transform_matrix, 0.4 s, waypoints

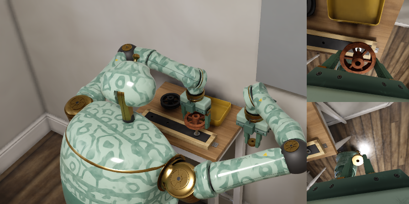R 462 -231 152, 0 0 -100, 13 -99 0, 29. L 465 30 98, -1 0 -100, 12 -99 0, 92. Base. Camera -486 -813 1294, 50 57 -65, 69 -71 -9
right matrix: 0.991 0.134 -0.005 0.462 0.134 -0.991 0.004 -0.231 -0.004 -0.005 -1.000 0.152; gripper: 0.029
left matrix: 0.993 0.121 -0.007 0.465 0.121 -0.993 0.001 0.030 -0.007 -0.002 -1.000 0.098; gripper: 0.092
base: 0.000 0.000 0.000

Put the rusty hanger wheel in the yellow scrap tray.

right matrix: 0.991 0.134 -0.004 0.462 0.134 -0.991 0.004 -0.231 -0.004 -0.004 -1.000 0.152; gripper: 0.019
left matrix: 0.992 0.122 -0.006 0.509 0.122 -0.992 0.000 0.047 -0.006 0.000 -1.000 0.121; gripper: 0.080
